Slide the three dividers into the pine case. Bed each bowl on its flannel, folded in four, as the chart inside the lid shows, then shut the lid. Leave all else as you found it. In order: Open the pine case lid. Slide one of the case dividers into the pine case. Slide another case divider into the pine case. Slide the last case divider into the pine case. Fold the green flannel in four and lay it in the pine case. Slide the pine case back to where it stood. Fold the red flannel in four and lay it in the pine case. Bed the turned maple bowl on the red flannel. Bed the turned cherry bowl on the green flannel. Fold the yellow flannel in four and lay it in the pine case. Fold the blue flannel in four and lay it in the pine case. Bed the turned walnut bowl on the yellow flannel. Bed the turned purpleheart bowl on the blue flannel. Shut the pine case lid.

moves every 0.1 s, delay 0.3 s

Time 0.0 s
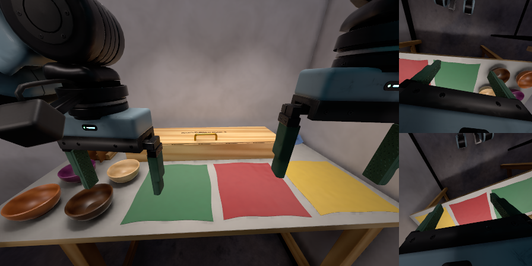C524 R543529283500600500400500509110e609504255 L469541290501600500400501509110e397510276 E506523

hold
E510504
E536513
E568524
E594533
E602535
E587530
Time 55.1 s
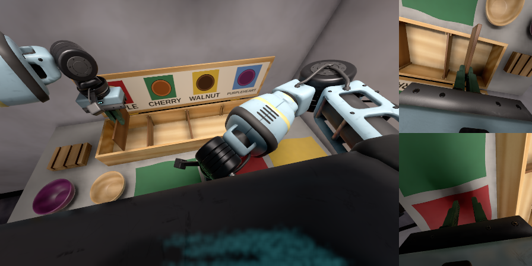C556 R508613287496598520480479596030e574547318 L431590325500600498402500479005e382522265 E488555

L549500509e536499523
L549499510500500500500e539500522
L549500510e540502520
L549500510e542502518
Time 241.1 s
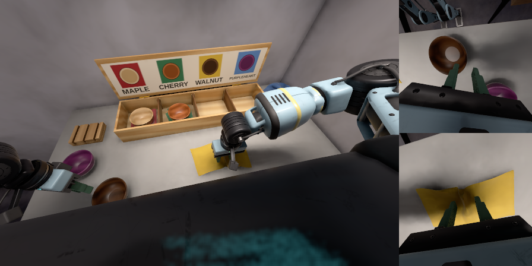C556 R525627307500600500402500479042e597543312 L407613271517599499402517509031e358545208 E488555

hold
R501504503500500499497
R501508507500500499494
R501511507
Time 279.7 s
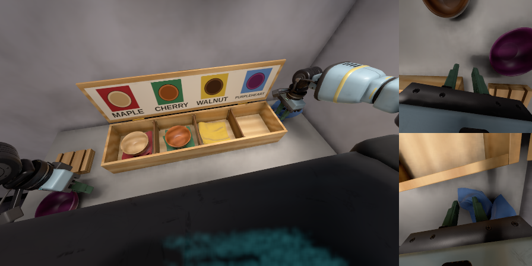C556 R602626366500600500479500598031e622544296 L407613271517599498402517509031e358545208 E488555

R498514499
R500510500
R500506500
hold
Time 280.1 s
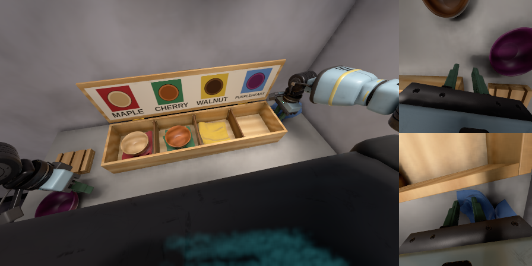C556 R600631365500600500479500598028e621546297 L407613271517599498402517509031e358545208 E488555

hold
hold
R500504500500500500490
R500504500499500500490
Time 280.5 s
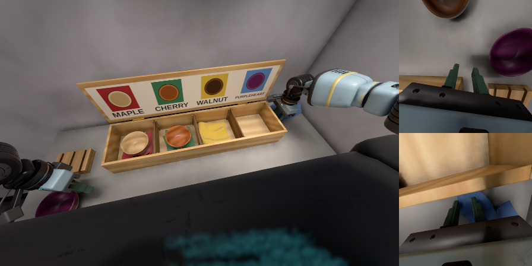C556 R600633366500600500479500598028e620547298 L407613271517599499402517509031e358545208 E488555

R500504499499500500490
R501504498499500500494
hold
hold
R501504498499500500493
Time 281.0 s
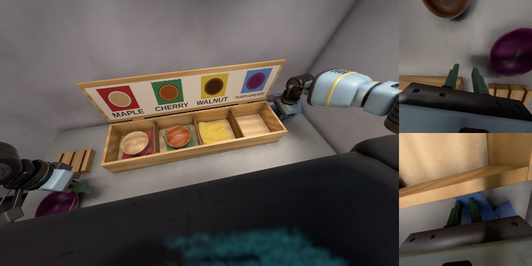C556 R600632366500600501479499598019e620547298 L407613271517599498402517509031e358545208 E488555

R501504498499500500493
hold
hold
hold
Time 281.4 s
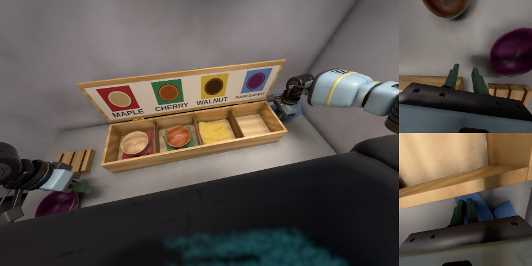C556 R600632366500600501479499598007e620547298 L407613271517599498402517509031e358545208 E488555

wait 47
R502501498
R502495498
R503487499
R503480499499500500495
R505475497
R508472494500500500500
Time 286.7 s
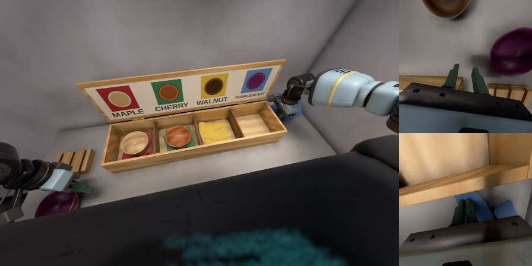C556 R600631365500600500479500598004e621546297 L407613271517599498402517509031e358545208 E488555

R509473492
R509476490
R506486493
hold
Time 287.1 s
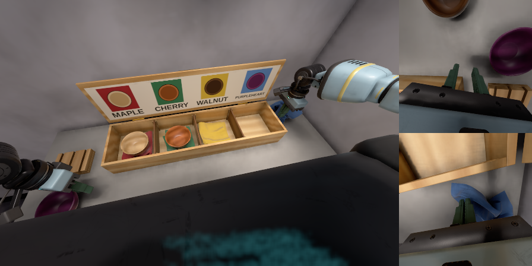C556 R602621364500600500479500598002e625542294 L407613271517599499402517509031e358545208 E488555

hold
hold
hold
hold
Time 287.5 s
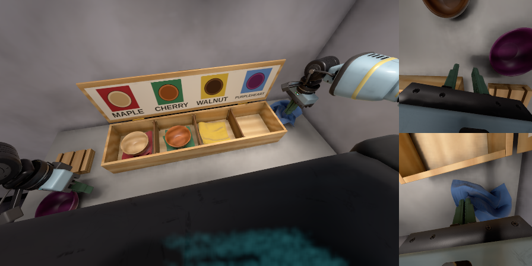C556 R605614361500600500479500598002e628540290 L407613271517599499402517509031e358545208 E488555

hold
hold
R501500500
hold
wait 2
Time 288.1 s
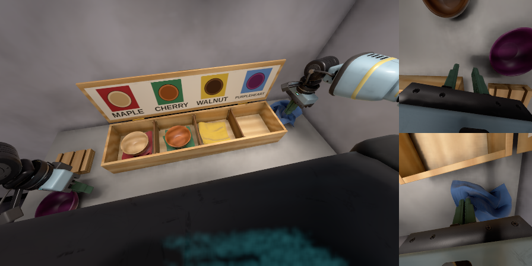C556 R605614361500600500479500598002e628540290 L407613271517599498402517509031e358545208 E488555

hold
R501494499
R502486498
R504477497
R505471495e506489493
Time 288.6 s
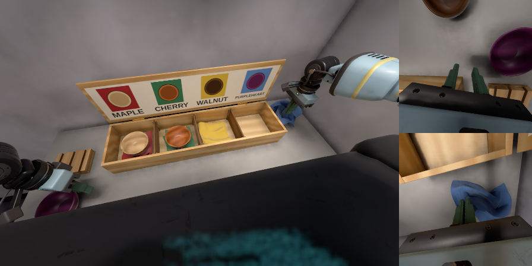C556 R605614361500600500479500598002e628540290 L407613271517599498402517509031e358545208 E488555

R505469494e507488490
R504468493
R504469492
R503470491
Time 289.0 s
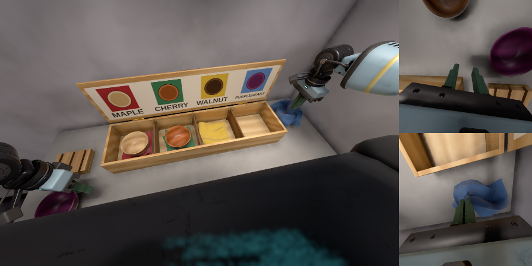C556 R607603359500600500479500598002e630536287 L407613271517599498402517509031e358545207 E488555

R502470490
R501470489
R501471487
R499472485
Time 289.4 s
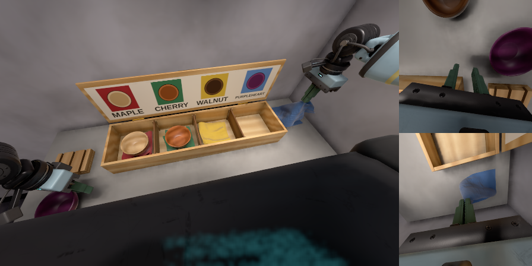C556 R609589356500600500479500598002e633533283 L407613271517599498402517509031e358545207 E488555

R499472483
R498473482
R496475481
R494476479
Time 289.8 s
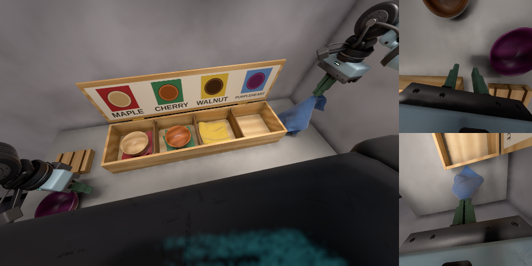C556 R609576349500600500479500598002e636531278 L407613271517599498402517509031e358545208 E488555

R493478477
R493481477
R494485481
R496489487
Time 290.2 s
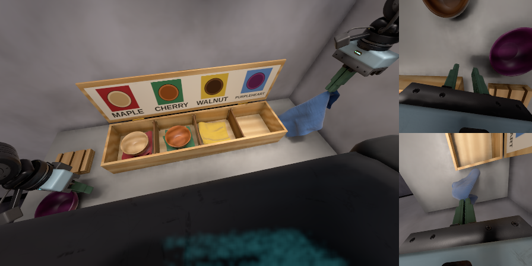C556 R607565340500600501479500598002e639531273 L407613271517599498402517509031e358545207 E488555

R498494493
hold
hold
hold
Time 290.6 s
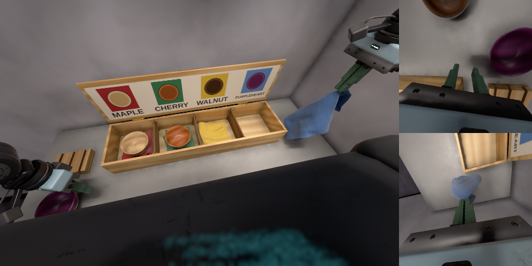C556 R605559333500600500479500598002e641531270 L407613271517599498402517509031e358545208 E488555

hold
hold
hold
hold
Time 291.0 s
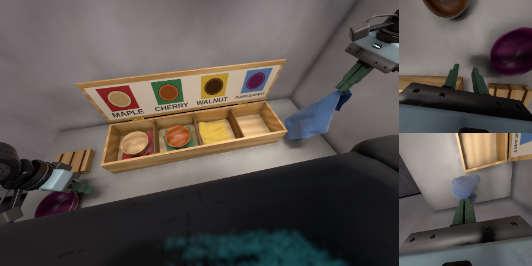C556 R605559333500600500479500598002e641531270 L407613271517599498402517509031e358545208 E488555

hold
hold
hold
hold
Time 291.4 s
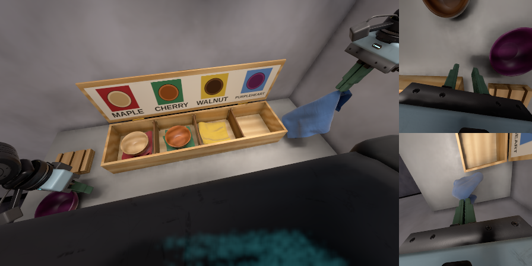C556 R605559333500600500479500598002e641531270 L407613271517599498402517509031e358545208 E488555

hold
hold
hold
hold
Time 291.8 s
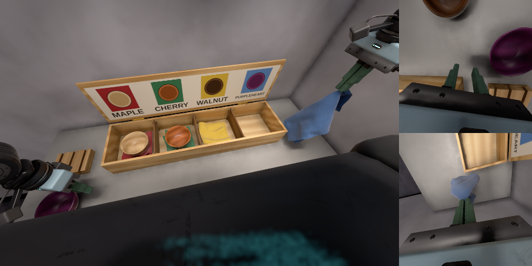C556 R605559333500600500479500598002e641531270 L407613271517599498402517509031e358545208 E488555

hold
hold
hold
B497500500
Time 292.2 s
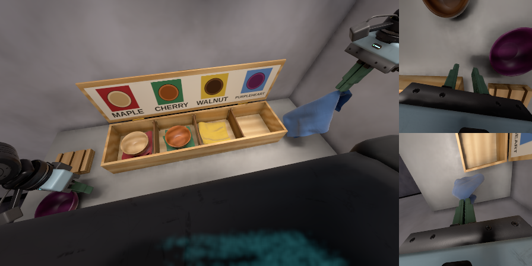C556 R605559333500600500479500598002e641531270 L407613271517599498402517509031e358545208 E488555

B489501500
B476502500
B463503500
B452504500
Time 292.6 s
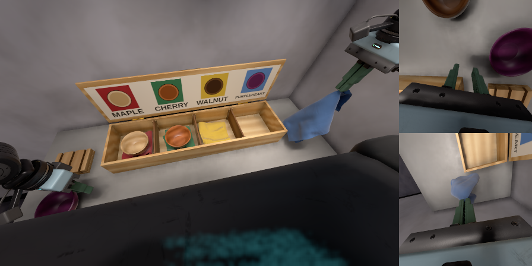C556 R605559333500600500479500598002e641531269 L407613271517599498402517509031e358545207 E489555

B445505500
B441505500
B439505500
R500500500 B441504500
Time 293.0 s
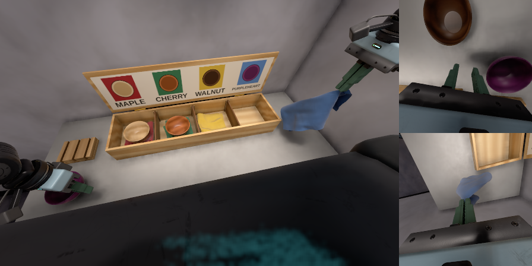C556 R605559333500600500479500598002e640531273 L407613271517599498402517509031e358545211 E488555

B446504500
B454504500
B464503500
B476502500
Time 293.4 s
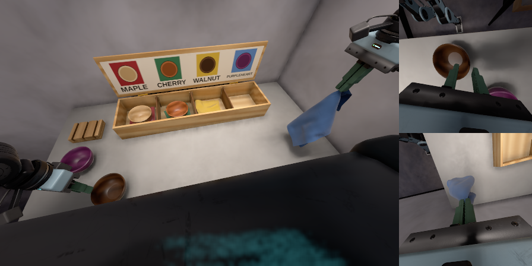C555 R605559333500600500479500598002e640531273 L407612271517599499402517509031e358545211 E489555

B490501500
hold
hold
hold
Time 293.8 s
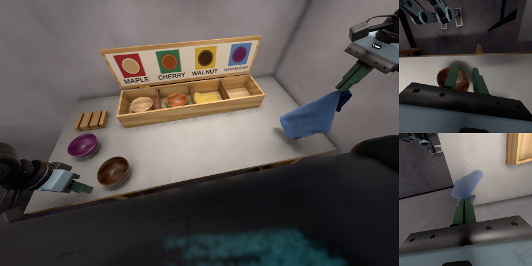C555 R605559333500600500479500598002e640531271 L407612271517599499402517509031e358545209 E488555

hold
hold
hold
hold
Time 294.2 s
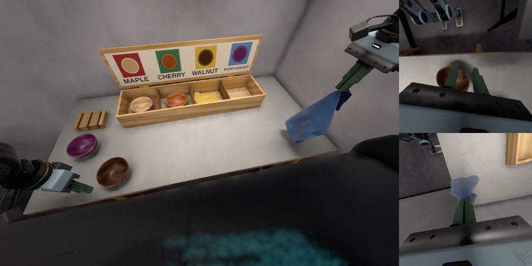C556 R605559333500600500479500598002e641531269 L407613271517599498402517509031e358545207 E489555

hold
hold
hold
hold
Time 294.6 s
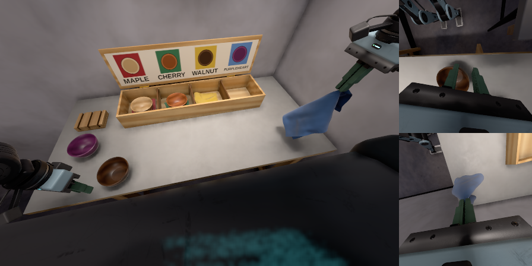C556 R605559333500600500479500598002e641531269 L407613271517599498402517509031e358545207 E488555

hold
hold
hold
hold
